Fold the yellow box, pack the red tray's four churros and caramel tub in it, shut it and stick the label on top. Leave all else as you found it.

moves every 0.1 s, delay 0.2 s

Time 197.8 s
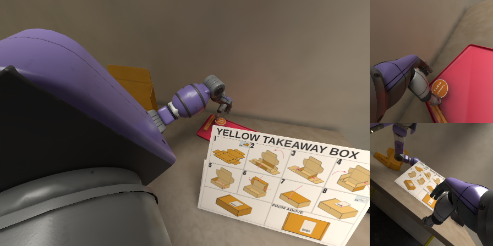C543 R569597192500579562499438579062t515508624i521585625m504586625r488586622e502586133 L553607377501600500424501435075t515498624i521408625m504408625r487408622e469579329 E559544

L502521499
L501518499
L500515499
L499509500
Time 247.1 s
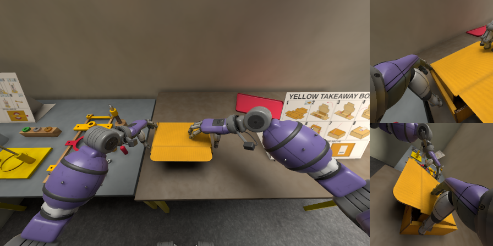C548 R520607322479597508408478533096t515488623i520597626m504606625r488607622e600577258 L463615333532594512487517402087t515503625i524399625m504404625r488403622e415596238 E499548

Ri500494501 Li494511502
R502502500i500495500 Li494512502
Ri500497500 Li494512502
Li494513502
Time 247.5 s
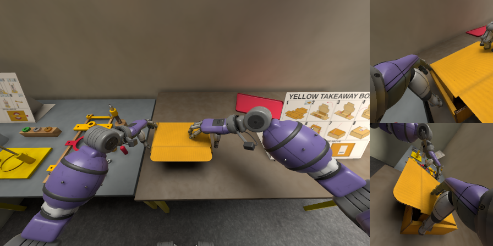C548 R520607322479598508408478533096t515488623i521597627m504606625r488607622e601577258 L463615333532594512487517402087t515503625i522400625m504404625r488403622e415596238 E499548

Ri500495501 Li494513501
Li495514501
R499500501497502497500 Li495514501
R495497502495505491500 L497508499i495514502
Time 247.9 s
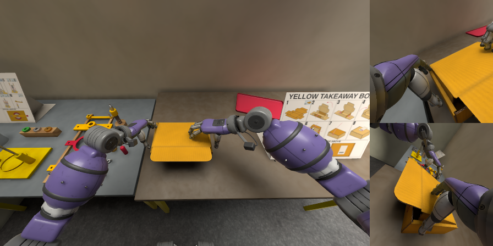C548 R520607322479598508408478534096t515488623i520598626m504606625r488607622e601577258 L463615334532594513487518402086t515503625i521401625m504404625r488403622e415596239 E499548

R492494502493508487500 Li496514502
R492493502493509486500i500494501
R492493503493509486500i500496501 Li497514501
R492493503493509485500 Li497514501
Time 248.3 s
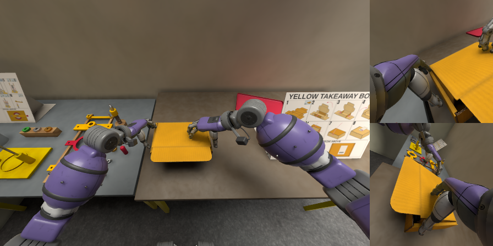C548 R519605322496600500410496544096t515488623i521594627m504606625r488607622e596576266 L463614334532594513487518402085t515503625i520402625m504404625r488403622e415596239 E499548

R492494503493508486500 Li497515501
R491494503492508486500i500502500
R490497507494510489500i500504499
R487502517498511496500i500505499 Li498514502
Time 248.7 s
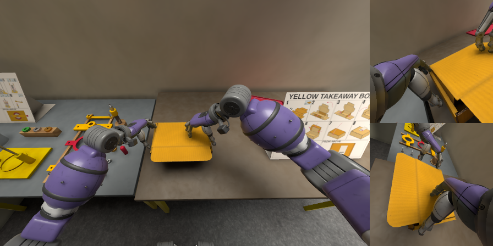C548 R516602323516598488419520554096t515488623i521591628m504606625r488607622e587573277 L463614334532594513487518402085t515503625i520403625m504404625r488403622e415596239 E499548

R486507524501512501500i500506498
R486509527503512502500i500504499
R490510528504510503500
R494509530505508504500i500500501 Li498515501
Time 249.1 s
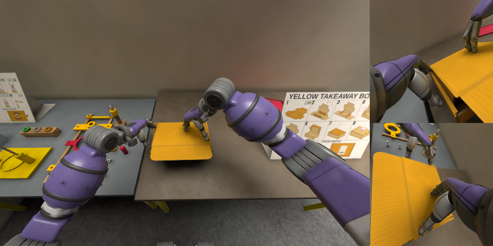C548 R511604331516598484430522568096t515488623i521597626m504606625r488607622e578574282 L463614334532594513488518402085t515503625i520403625m504404625r488403622e415596239 E499548

R498509531505506504500
R499508531505505504500i500505499e496499503
R499509525502504502500i500507498
R498510513495502496500t499505502i500507498 Li499513501
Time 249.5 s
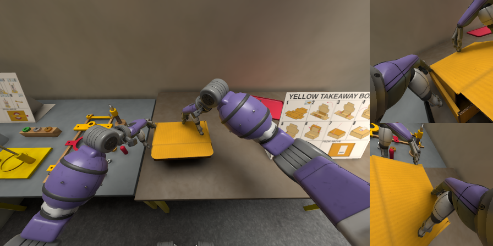C548 R509607345509599489436514576096t515484622i521599626m504606625r488607622e575574284 L462614334532594513488518402084t515503625i520404625m504404625r488403622e415596239 E499548

R497510503491500493500t501506502
R497512500491500493500t501506502i501502499
R500517496496500496500i502503499
R502521493502500501500t501500500 Li500512502
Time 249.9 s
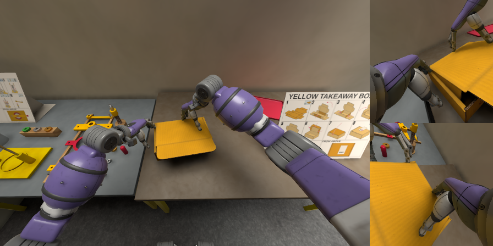C548 R508608349513597482439523576096t515488623i519603625m504606625r488607622e569571289 L462614334531594513488518402084t515503625i520405625m504403625r488403622e415596239 E499548

R503522492503499502500i503505499
R502519494499499500500t501498499i504505498 Li501511502
R501517496
Rt500497499i505503499m500499501
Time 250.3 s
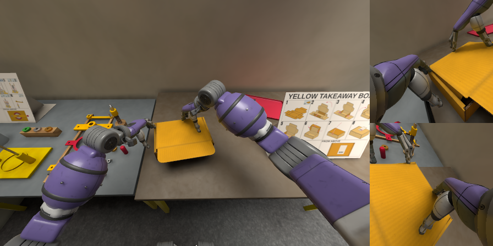C548 R508610348507599491438512578096t515490624i518605624m504607625r488607622e573574285 L462614334531594514488518402084t515503625i520404626m504403625r488403622e415596239 E499548

Rt500497499
Rt500496499i506503500 Li500511501
hold
Rt500497499i506502500m500498501 Li500511501
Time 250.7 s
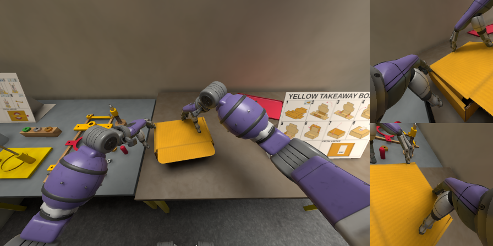C548 R509610348507599491438511578096t515488623i519606624m504608625r488607622e574575284 L462614334531594513489518402084t515503625i521404626m504403625r488403622e415596239 E499548

Ri506502500
Ri506502499m499497501 Li500510501
R499511497494499495500t500501500i506502499
R499501499492499493500t500502501
R500493502490499492500i506502499
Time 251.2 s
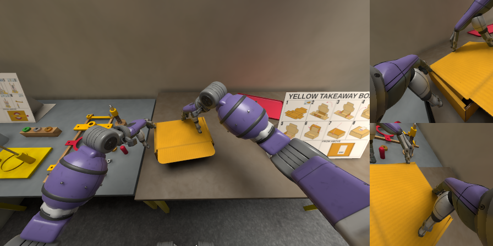C548 R509610347508599490438512578096t515486622i521606624m504608625r488607622e573574284 L462614334531594513489518402084t515503625i521404626m504403625r488403622e415596239 E499548

R499488508490501493500m499497500 Li500509501
R498487514491504494500m500498500
R498490521492507494500i497503499m501501499 Li499508501
R498499519493505494500i496502499
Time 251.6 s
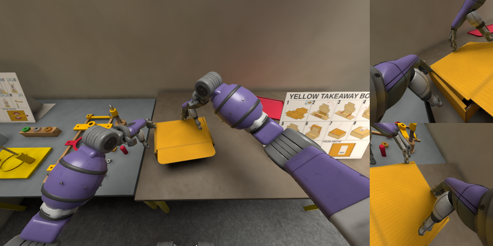C548 R509605350516596478442527577096t515488623i526604625m503604626r488607622e567568291 L462614334531594513489518402084t515503625i522405626m504403625r488403622e415596238 E499548

R497507511494501495500i496502499
R497514503496497497500m500501500 Li499508501
R497515500497495497500 Li498507501
R498513500497496498500
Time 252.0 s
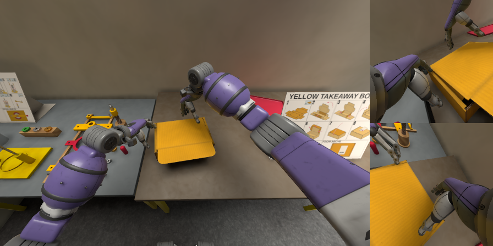C548 R508607354522593469447538576096t515488623i521606624m504606625r488607622e558563295 L462614334532594513488518402084t515503625i522405626m504403625r488403622e415596238 E499548

hold
hold
Li498507501
hold
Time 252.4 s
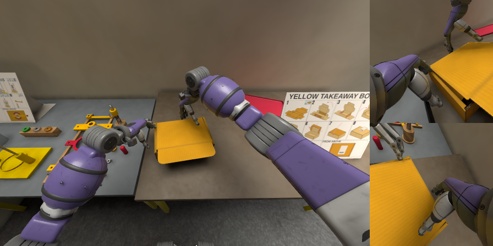C548 R507610354524591467445541573096t515488623i521606624m504607625r488607622e556563296 L462614334532594513488518402084t515503625i521404625m504403625r488403622e415596238 E499548

Li498506501
hold
R500502502
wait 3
R499503496503497502500
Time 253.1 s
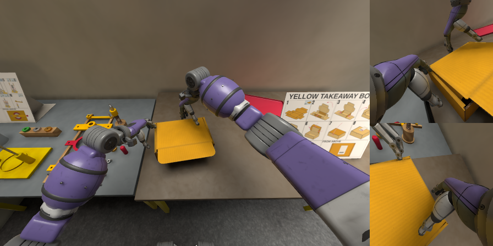C548 R507610354524591467445541573096t515488623i521606624m504607625r488607622e556563296 L462614333532594513488518402085t515503625i521403625m504403625r488403622e415596238 E499548

R498505490505494504500 Li499507501
R498506488506493506500
R498505489507494506500
R500507492508496508500
